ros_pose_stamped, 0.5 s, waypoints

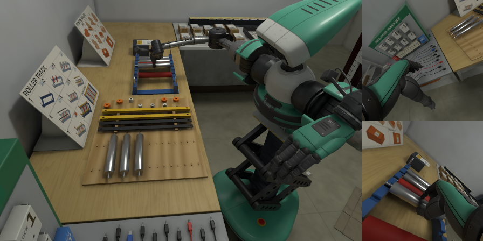R 364 -711 68, -9 -24 -97, -32 -91 26, 14, tips 15 26 124, 15 66 126, 7 45 62, -10 43 56, -22 41 51. L 419 344 302, 0 0 -100, -99 16 0, 96, tips 15 12 123, 21 -106 124, 4 -106 125, -13 -107 122, -28 -104 102. Base. Camera 827 560 710, -36 -70 -62, -90 43 4
right_pose: {position: {x: 0.3643, y: -0.7110, z: 0.0685}, orientation: {x: 0.977, y: -0.167, z: -0.022, w: 0.129}}
right_gripper: {position: 0.0142}
right_thumb: {thumb_x: 0.0149, thumb_y: 0.0263, thumb_z: 0.1244}
right_index: {index_x: 0.0150, index_y: 0.0664, index_z: 0.1257}
right_middle: {middle_x: 0.0067, middle_y: 0.0448, middle_z: 0.0625}
right_ring: {ring_x: -0.0102, ring_y: 0.0430, ring_z: 0.0558}
right_little: {little_x: -0.0217, little_y: 0.0413, little_z: 0.0510}
left_pose: {position: {x: 0.4188, y: 0.3441, z: 0.3018}, orientation: {x: -0.646, y: 0.763, z: 0.002, w: 0.001}}
left_gripper: {position: 0.0960}
left_thumb: {thumb_x: 0.0151, thumb_y: 0.0120, thumb_z: 0.1231}
left_index: {index_x: 0.0211, index_y: -0.1057, index_z: 0.1242}
left_middle: {middle_x: 0.0040, middle_y: -0.1062, middle_z: 0.1253}
left_ring: {ring_x: -0.0125, ring_y: -0.1069, ring_z: 0.1215}
left_little: {little_x: -0.0281, little_y: -0.1044, little_z: 0.1022}
base: {forward: 0.0000, left: 0.0000, turn_left: 0.000}

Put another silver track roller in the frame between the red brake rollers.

right_pose: {position: {x: 0.3626, y: -0.7110, z: 0.0527}, orientation: {x: 0.978, y: -0.160, z: -0.023, w: 0.130}}
right_gripper: {position: 0.0009}
right_thumb: {thumb_x: 0.0179, thumb_y: 0.0494, thumb_z: 0.1164}
right_index: {index_x: 0.0190, index_y: 0.0434, index_z: 0.1177}
right_middle: {middle_x: 0.0067, middle_y: 0.0443, middle_z: 0.0628}
right_ring: {ring_x: -0.0105, ring_y: 0.0425, ring_z: 0.0560}
right_little: {little_x: -0.0209, little_y: 0.0404, little_z: 0.0519}
left_pose: {position: {x: 0.4190, y: 0.3443, z: 0.3014}, orientation: {x: -0.650, y: 0.760, z: 0.004, w: 0.004}}
base: {forward: 0.0000, left: 0.0000, turn_left: -0.001}
